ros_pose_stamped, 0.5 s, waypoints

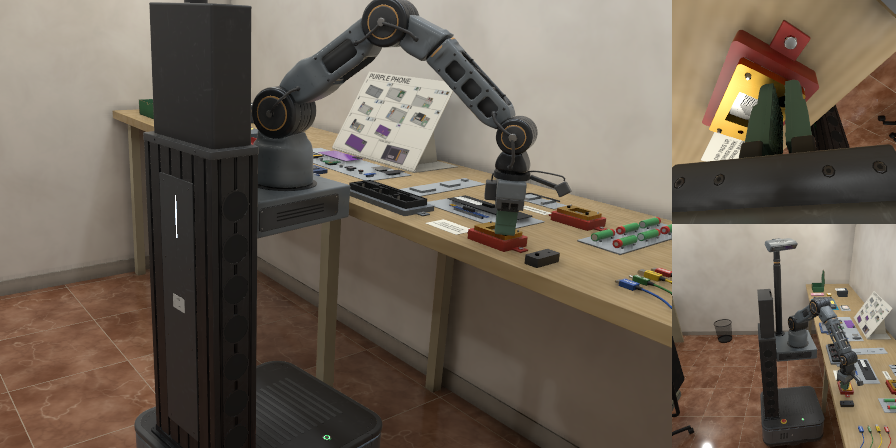R 241 -484 42, -1 0 -100, -83 -56 0, 7. Base. Camera -894 -1142 422, 67 68 -29, 72 -69 4
pose: {position: {x: 0.2410, y: -0.4842, z: 0.0420}, orientation: {x: 0.884, y: -0.468, z: -0.002, w: 0.001}}
gripper: {position: 0.0072}
base: {forward: 0.0000, left: 0.0000, turn_left: 0.000}

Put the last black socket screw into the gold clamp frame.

pose: {position: {x: 0.2406, y: -0.4849, z: 0.0427}, orientation: {x: 0.880, y: -0.474, z: -0.001, w: 0.001}}
gripper: {position: 0.0222}
